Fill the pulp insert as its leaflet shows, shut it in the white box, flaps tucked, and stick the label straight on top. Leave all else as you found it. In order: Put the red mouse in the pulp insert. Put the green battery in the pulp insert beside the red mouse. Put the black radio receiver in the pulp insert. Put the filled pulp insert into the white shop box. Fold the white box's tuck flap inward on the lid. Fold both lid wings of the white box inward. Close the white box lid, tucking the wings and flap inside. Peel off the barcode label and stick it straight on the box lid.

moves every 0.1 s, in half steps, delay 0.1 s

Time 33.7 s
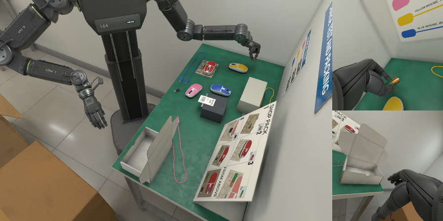C552 R424688384532592479532468411081t513490603i518589604m503590605r489590602l476588586e332627420 L621691498517597481411507454003t513472605i514451606m505462553r492466548l482466544e520658517

B491437500
B492441500
B492447500
B493455500
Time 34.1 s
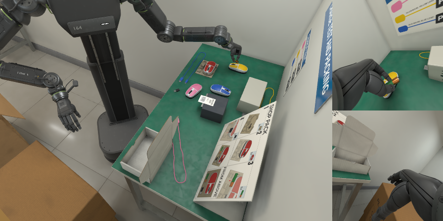C552 R397688380532592479532468411081t513490603i518589604m503590605r489590602l476588586e305627416 L594691494518597481411507454003t513472605i514451606m505462553r492466548l482466544e494658513

B495464501
B497475501
B498487500
hold
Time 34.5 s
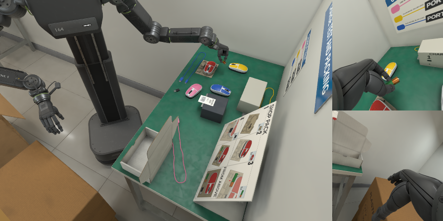C552 R380688377532592479532468411081t513490603i518589604m503590605r489590602l476588586e289627413 L578691492518597481412508454003t513472605i514451606m505462553r492466548l482466544e478658511

hold
hold
hold
hold
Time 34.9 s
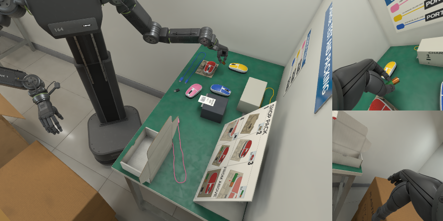C552 R381687378532592479532468411081t513490603i518589604m503590605r489590602l476588586e288627413 L578692492517597481411507454003t513472605i514451606m505462553r492466548l482466544e477658511

hold
hold
hold
L504500505500504500500
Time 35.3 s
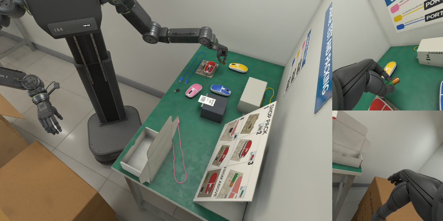C552 R380688377532592479532468411081t513490603i518589604m503590605r489590602l476588586e288627413 L577691492518597481411507454003t513472605i514451606m505462553r492466548l482466544e477658511

L525498526498520496500
L546498552496538492500
L551502572493554490500
L540506587491562488500
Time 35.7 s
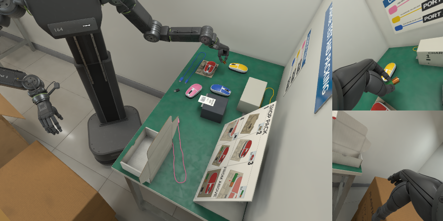C552 R380688377532592479532468411081t513490603i518589604m503590605r489590602l476588586e288627413 L581692494517596479408508462003t513472605i514451606m505462553r492466548l482466544e479656514

L512514591490566487500
L484522593490564487500
L453530590490560487500t503487496i502512496r500499499l500499499
L428536584490558487500
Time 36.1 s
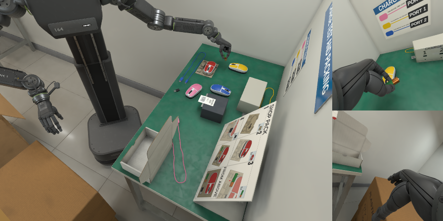C552 R380687378532592479532468411081t513490603i518589604m503590605r489590602l476588586e288627413 L584694506512594469401511495003t513472605i514451606m505462553r492466548l482466544e482646526

L409540570488554489500
L396544557488552489500
L390546545489548492500
L391544536490542493500
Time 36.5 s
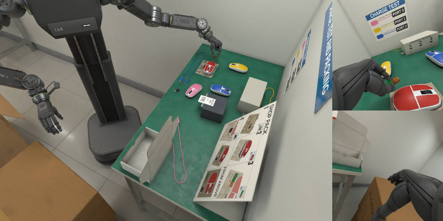C552 R380687378532592479532468411081t513490603i518589604m503590605r489590602l476588586e288627413 L572701518506592461404516523003t514472605i514451606m505462553r492465547l482465543e477646531

L418532524492530497500
L449518512
hold
L492502501500504500500
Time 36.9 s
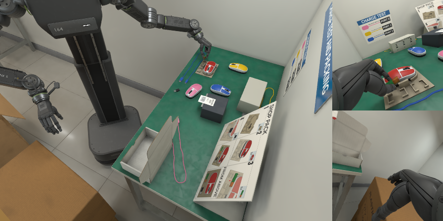C552 R380687378532592479532468411081t513490603i518589604m503590605r489590602l476588586e288627413 L558706523501590457410520539003t514472605i514451606m505462553r492465547l482465543e471648532

hold
hold
hold
hold
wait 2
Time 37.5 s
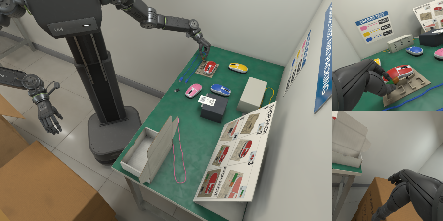C552 R380687378532592479532468411081t513490603i518589604m503590605r489590602l476588586e288627413 L557707523500590457411520541003t514472605i514451606m505462553r492465547l482465543e471648532

L500500497
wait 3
L502512497499504502500
L505524496499508502500
L505534496499508502500
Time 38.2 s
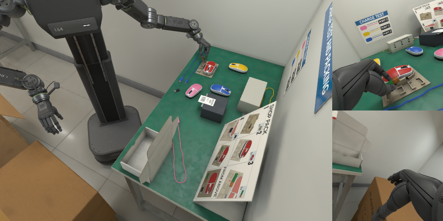C552 R380687378532592479532468411081t513490603i518589604m503590605r489590602l476588586e288627413 L557707522500590456411520541003t514472605i514451606m505462553r492465547l482465543e472648532

L504536498
L501526498
L498514499500502500500
hold
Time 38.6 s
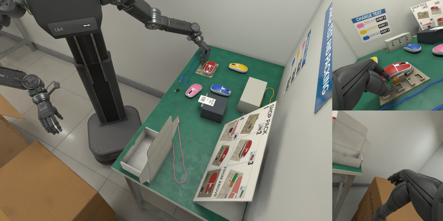C552 R380687378532592479532468411081t513490603i518589604m503590605r489590602l476588586e288627413 L558713522498590456413520544003t514472605i514451606m505462553r492465547l482465543e478648528

hold
hold
hold
L499502502500498500500
L499504504
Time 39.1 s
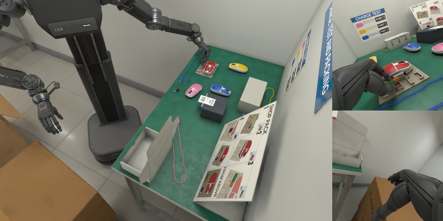C552 R380687378532592479532468411081t513490603i518589604m503590605r489590602l476588586e288627413 L557714521498590456413520545003t514472605i514451606m505462553r492465547l482465543e479647528

L498508503
L498508503
L499508502
L500506503
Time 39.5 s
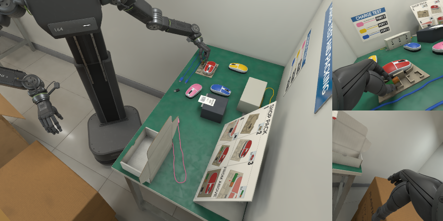C552 R380687378532592479532468411081t513490603i518589604m503590605r489590602l476588586e288627413 L557715522498590456412520544003t514472605i514451606m505462553r492465547l482465543e480647527

L502504504
L501504506504500498500
L500506503511500496500
L498508499518500493500
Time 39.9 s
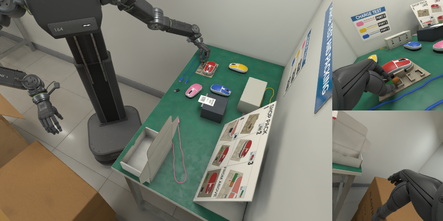C552 R380687378532592479532468411081t513490603i518589604m503590605r489590602l476588586e288627413 L558716522498590456412520544003t514472605i514451606m505462553r492465547l482465543e481647526

L495510496524500491500
L496510495526500489500
L495506496519500491500
hold
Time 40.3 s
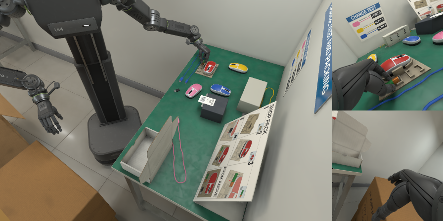C552 R380687378532592479532468411081t513490603i518589604m503590605r489590602l476588586e288627413 L558718522503595468413518547003t514472605i514451606m505462553r492465547l482465543e476649528

L498502499t500488496i501513494r499499500
hold
hold
hold
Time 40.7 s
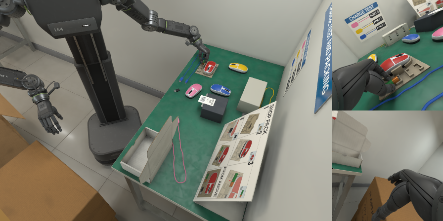C552 R380688377532592479532468411081t513490603i518589604m503590605r489590602l476588586e288627413 L557718522504595471414518547003t514472604i513451605m505462553r491464547l482465543e473650528

L500502500500500500500t500492498i501510497
Lt500497499i500503499
Lt500501500i500499500
Lt500502500
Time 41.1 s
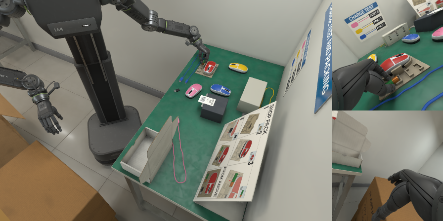C552 R380688378532592479532468411081t513490603i518589604m503590605r489590602l476588586e288627413 L557718522504596471414518547004t514472604i513449606m505462553r491464547l482465543e474650528

Lt500503500i500499499
Lt500504500i500499499
Lt500505501i500497500
Lt500505501
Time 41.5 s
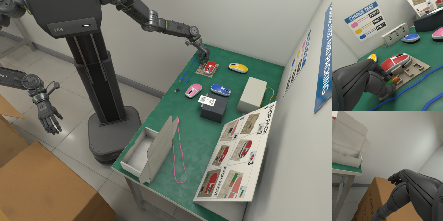C552 R380688378532592479532468411081t513490603i518589604m503590605r489590602l476588586e288627413 L558718522504596471414518547005t514473604i513448605m505462553r491464547l482465543e474650528

Lt500506501
L497496500t499507501
L497488500
L497474500t499506501i499497501
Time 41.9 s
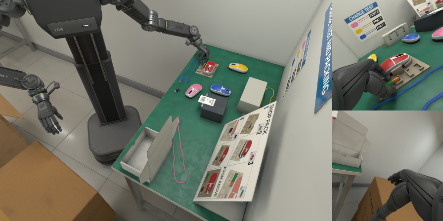C552 R380687378532592479532468411081t513490603i518589604m503590605r489590602l476588586e288627413 L557718522504596471414518547009t514476604i513447605m505462553r491464547l482465543e473650528

L497458500t499502500i499498500m500500501
L500432500t500498500i499500500m500500502r500500503l500501501
L498418499t499497500i500501500m500501506r500501503l500502505
L500430500m500501504r500502506l500501503
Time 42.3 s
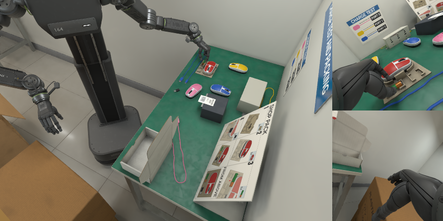C552 R380687378532592479532468411081t513490603i518589604m503590605r489590602l476588586e288627413 L557711522504596471414518547013t514478605i512444606m505463554r491464549l482466543e470649531

Lm500502504r500501503l501502503
Lm500501503r500499503l501501502
Lr500500502l501501502
Lm500500502
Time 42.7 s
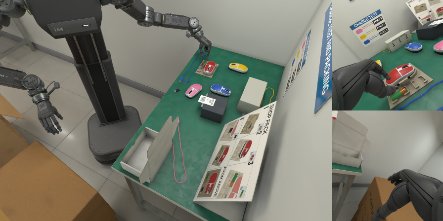C552 R380687378532592479532468411081t513490603i518589604m503590605r489590602l476588586e288627413 L558704522504596471414518547010t513477605i513445606m505465559r491465553l482468548e467647535

Ll500500501
L497498500m500499501r500500501
Lm500499501
Lm500499501l500499501
L495498494500502500500t500501500i500498500m500499501r500501501
L474490461506512499500t500505500i500494500
